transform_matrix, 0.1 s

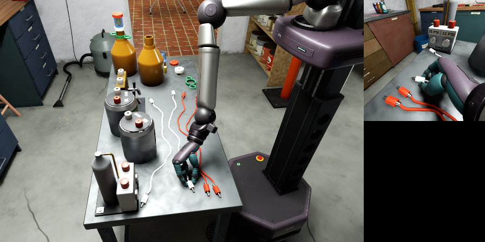R 566 200 14, 0 65 -76, 100 5 4, 4, tips 16 33 124, 16 59 125, 7 44 64, -10 41 57, -21 40 52. Base. Camera 754 671 726, -24 -72 -65, -95 32 0
matrix: -0.062 0.998 -0.004 0.566 0.761 0.050 0.647 0.200 0.646 0.038 -0.762 0.014; gripper: 0.004; thumb: 0.016 0.033 0.124; index: 0.016 0.059 0.125; middle: 0.007 0.044 0.064; ring: -0.010 0.041 0.057; little: -0.021 0.040 0.052
base: 0.000 0.000 0.000

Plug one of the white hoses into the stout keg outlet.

matrix: -0.178 0.977 0.115 0.568 0.801 0.076 0.593 0.198 0.571 0.198 -0.797 0.029; gripper: 0.000; thumb: 0.018 0.055 0.116; index: 0.020 0.036 0.116; middle: 0.007 0.045 0.062; ring: -0.011 0.042 0.056; little: -0.021 0.041 0.051
